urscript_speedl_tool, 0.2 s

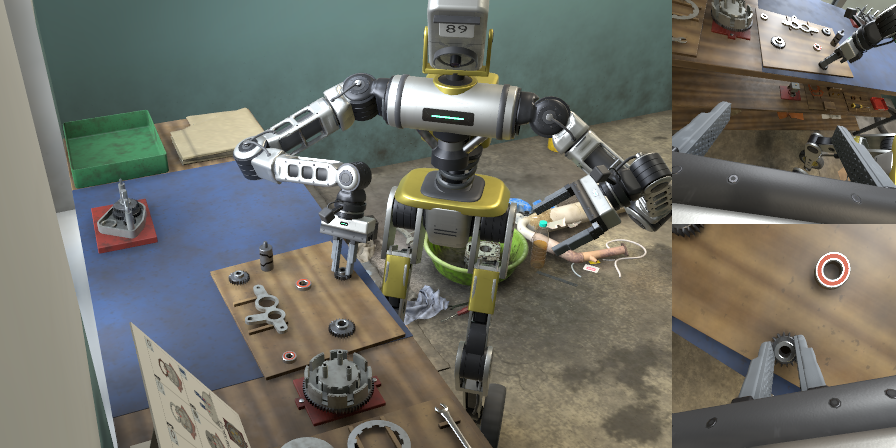R 0 978 1381, -13 95 -29, -91 0 42, 23. L 404 794 1244, -82 57 1, -10 -16 98, 110. Base. Camera 1864, -1 53 85, 100 2 0

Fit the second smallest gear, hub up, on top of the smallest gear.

speedl(in_tool([0.002, 0.001, 0.001, 0.00, 0.00, 0.00]), a=5) # right
rq_move(254) # right
speedl(in_tool([0.000, 0.000, 0.000, 0.00, 0.00, 0.00]), a=5) # left
rq_move(0) # left
set_base([0.000, 0.000, 0.00])
